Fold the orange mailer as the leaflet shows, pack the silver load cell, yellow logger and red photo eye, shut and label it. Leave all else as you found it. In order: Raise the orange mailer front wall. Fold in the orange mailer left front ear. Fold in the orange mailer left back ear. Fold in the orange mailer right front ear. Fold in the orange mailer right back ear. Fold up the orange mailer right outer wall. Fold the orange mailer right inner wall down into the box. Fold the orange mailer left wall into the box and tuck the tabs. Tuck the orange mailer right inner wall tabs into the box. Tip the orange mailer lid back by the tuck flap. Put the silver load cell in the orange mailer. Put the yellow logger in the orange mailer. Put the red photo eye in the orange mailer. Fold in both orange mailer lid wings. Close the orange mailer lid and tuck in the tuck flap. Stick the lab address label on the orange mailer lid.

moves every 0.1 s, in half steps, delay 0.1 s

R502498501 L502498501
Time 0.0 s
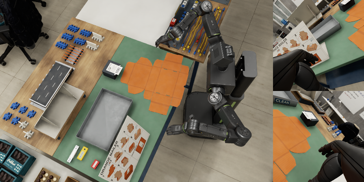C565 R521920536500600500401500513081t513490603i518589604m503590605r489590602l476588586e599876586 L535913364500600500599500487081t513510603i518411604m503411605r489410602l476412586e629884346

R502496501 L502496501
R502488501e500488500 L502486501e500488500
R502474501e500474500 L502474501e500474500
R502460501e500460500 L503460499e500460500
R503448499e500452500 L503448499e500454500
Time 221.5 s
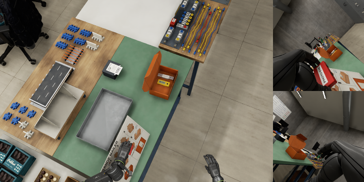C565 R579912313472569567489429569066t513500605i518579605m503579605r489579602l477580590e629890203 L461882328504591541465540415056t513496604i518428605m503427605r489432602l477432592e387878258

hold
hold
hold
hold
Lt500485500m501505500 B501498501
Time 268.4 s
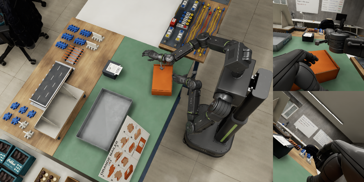C565 R487930518435571527435430527050t512508604i518571605m503571605r490571602l477573592e598901532 L551927475506569572600501492081t513510603i518411604m503411605r489410602l476412586e572935375

hold
hold
hold
L504498497
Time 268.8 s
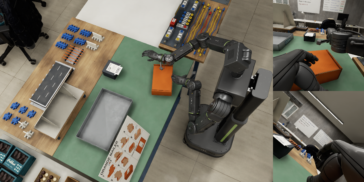C565 R487931517435571527434430527050t512508604i518571605m503571605r490571602l477573592e598901532 L549927474505569572600501493081t513510603i518411604m503411605r489410602l476412586e574936375

R503496499 L504498497
hold
L503498499
hold
hold
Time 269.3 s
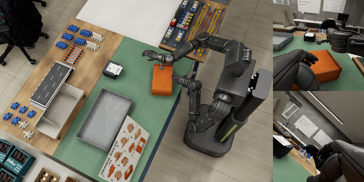C565 R487930518435571527434430527050t512508604i518571605m503571605r490571602l477573592e598901532 L550927474504569572600501493081t513510603i518411604m503411605r489410602l476412586e574936375

R501498498
B501501500
B505508499
B511519497
B517531495
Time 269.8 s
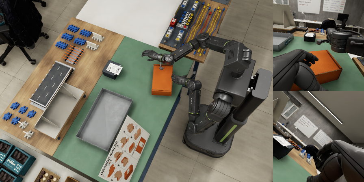C565 R486930517435571527435430528050t512508604i518571605m503571605r490571602l477573592e597901531 L549927474504569572600501493081t513510603i518411604m503411605r489410602l476412586e573936375

B523541493
B527548492
B530552492
B531553492
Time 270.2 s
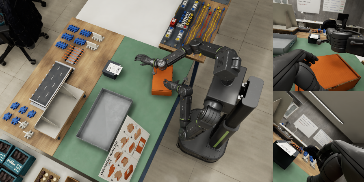C565 R470930506436571528435430529050t512508604i518571605m503571605r490571602l477573592e583901520 L532927462506569572600501491081t513510603i518411604m503411605r489410602l476412586e556936364

B530552492
B527547492
B522540493
B517531495
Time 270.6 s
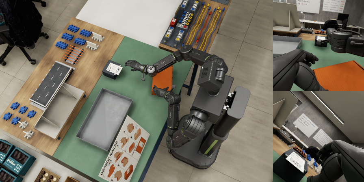C565 R452930495437571530436430530050t512508604i518571605m503571605r490571602l477573592e566901506 L513927449508569572599500488081t513510603i518411604m503411605r489410602l476412586e534936351

B511520497
hold
hold
hold
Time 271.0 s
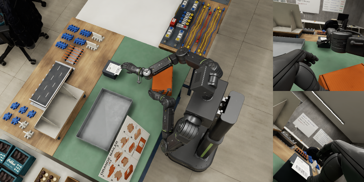C565 R446930492437571531436430531050t512508604i518571605m503571605r490571602l477573592e558901501 L507927445509569572599500488081t513510603i518411604m503411605r489410602l476412586e525936346

hold
hold
hold
hold
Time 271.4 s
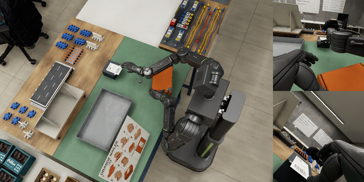C565 R447930492437571530436430531050t512508604i518571605m503571605r490571602l477573592e558901501 L507927446508569572599501488081t513510603i518411604m503411605r489410602l476412586e526936346

hold
hold
hold
hold
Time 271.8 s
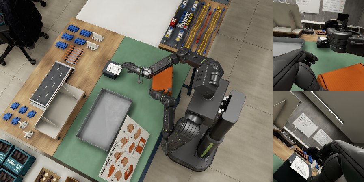C565 R447930492437571530436430531050t512508604i518571605m503571605r490571602l477573592e558901501 L507927446508569572599501488081t513510603i518411604m503411605r489410602l476412586e526936346

hold
hold
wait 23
R483518506t500503500i500497500m500498500r500498500l500498500
R464538512t500506500i500495500m500495500r500495500l500496500
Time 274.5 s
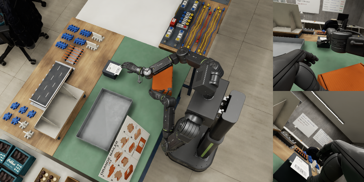C565 R447930492437571530436430531050t512508604i518571605m503571605r490571602l477573592e558901501 L507927446508569572599501488081t513510603i518411604m503411605r489410602l476412586e526936346

R454548518i500495500l500496500
R456546517t500505500i500495500m500495500r500495500l500496500
R465542517t500504500i500495500m500495500r500495500l500496500
R472536514t500504500i500495500r500495500l500496500
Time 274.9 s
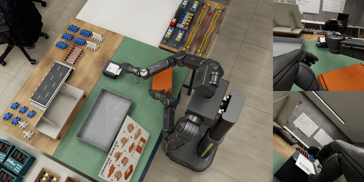C565 R439937495437571530436430531040t513514604i518565605m504566605r490566602l477569592e553903494 L507927446508569572599501488081t513510603i518411604m503411605r489410602l476412586e526936346

R478528511i500495500m500496500r500495500l500496500
R482520508t500503500i500495500m500496500r500494500l500496500
R483512506t500503500i500495500m500496500r500494500l500496500
R484506507t500503500i500495500m500496500r500494500l500496500
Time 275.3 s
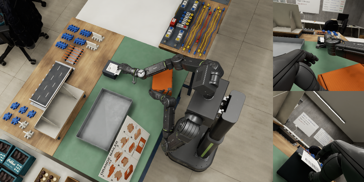C565 R435943498437571530436430531030t513517604i518559605m504561605r490560602l477563592e548905488 L507927446508569572599501488081t513510603i518411604m503411605r489410602l476412586e526936346

R488500505t500504500i500495500m500496500r500494500l500495500
R494496503t500504500i500495500m500496500r500494500l500495500
R499492502t500504500i500495500m500496500r500494500l500495500
R503492499t500504500i500495500m500496500r500494500l500494500
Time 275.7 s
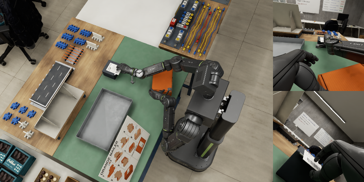C565 R432944499437571530436430531020t513522604i518553605m504556605r490552603l477558592e546904485 L507927446508569572599501488081t513510603i518411604m503411605r489410602l476412586e526936346

R505494498t500504500i500495500m500496500r500494500l500494500
R507496495t500504500i500495500m500496500r500494500l500494500
Rt500504500i500495500m500496500l500494500
R505498498502500501500t500504500i500495500m500496500l500494500
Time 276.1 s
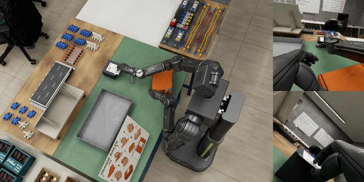C565 R432943499437571530436430531010t513526604i518547606m504551605r490545603l477551592e546904486 L507927446508569572599501488081t513510603i518411604m503411605r489410602l476412586e526936346

Rt500504500m500496500l500495500
R503498499t500501500i500499499m500495500
Rm500495500
Rt500502499i500498499m500497500r500499499
